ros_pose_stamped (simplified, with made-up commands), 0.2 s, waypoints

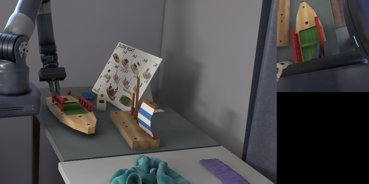R 266 79 108, 2 -62 -79, -100 -3 0, 11. Base. Camera -253 -1737 689, 43 86 -28, 90 -43 8
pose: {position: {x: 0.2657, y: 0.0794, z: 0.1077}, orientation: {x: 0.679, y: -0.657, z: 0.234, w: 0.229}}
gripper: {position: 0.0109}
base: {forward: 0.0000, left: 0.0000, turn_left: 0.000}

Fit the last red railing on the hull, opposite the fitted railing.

pose: {position: {x: 0.2664, y: 0.0790, z: 0.1063}, orientation: {x: 0.679, y: -0.657, z: 0.234, w: 0.229}}
gripper: {position: 0.0000}
base: {forward: 0.0000, left: 0.0001, turn_left: 0.000}
